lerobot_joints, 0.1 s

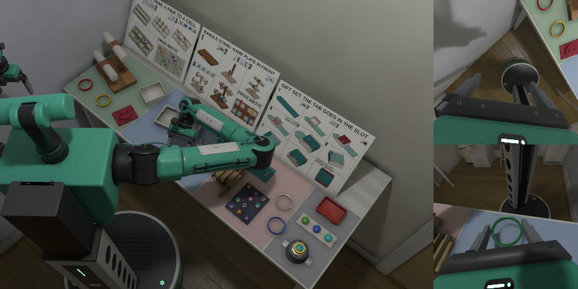R joints 47 71 -67 121 -64 99 -111, 289 -304 59, -71 28 -65, 35 94 2, 70. L joints -17 129 29 127 125 -74 48, 419 299 297, 0 0 -100, 0 -100 0, 110. Torso joints 597. Base. Camera -542 -501 1456, 53 2 -85, 2 -100 -1
{"right_j1.pos": 46.7, "right_j2.pos": 71.3, "right_j3.pos": -67.3, "right_j4.pos": 121.3, "right_j5.pos": -64.4, "right_j6.pos": 98.8, "right_j7.pos": -111.2, "right_grip.pos": 63, "left_j1.pos": -17.0, "left_j2.pos": 129.4, "left_j3.pos": 29.0, "left_j4.pos": 126.9, "left_j5.pos": 124.7, "left_j6.pos": -73.6, "left_j7.pos": 47.8, "left_grip.pos": 100, "t1.pos": 596.8, "forward.pos": 0.0, "left.pos": 0.0, "turn_left.pos": 0.0}

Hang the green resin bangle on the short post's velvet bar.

{"right_j1.pos": 53.7, "right_j2.pos": 65.5, "right_j3.pos": -67.6, "right_j4.pos": 122.6, "right_j5.pos": -67.3, "right_j6.pos": 101.3, "right_j7.pos": -107.9, "right_grip.pos": 55, "left_j1.pos": -17.0, "left_j2.pos": 129.4, "left_j3.pos": 29.0, "left_j4.pos": 126.7, "left_j5.pos": 124.8, "left_j6.pos": -73.7, "left_j7.pos": 47.7, "left_grip.pos": 100, "t1.pos": 595.9, "forward.pos": 0.0, "left.pos": 0.0, "turn_left.pos": 0.0}
